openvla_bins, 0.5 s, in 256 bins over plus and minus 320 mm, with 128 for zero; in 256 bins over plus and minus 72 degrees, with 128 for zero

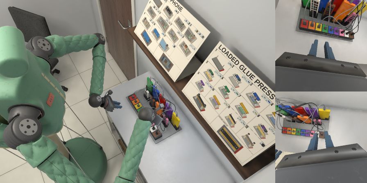R 128 165 1452, 39 18 90, 74 52 -43, 23. L -130 98 1667, 69 18 70, 41 69 -59, 23. Base. Camera 1625, -3 -54 -84

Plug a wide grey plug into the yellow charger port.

127 128 128 128 128 128 53 128 128 128 128 128 128 53 128 128 128
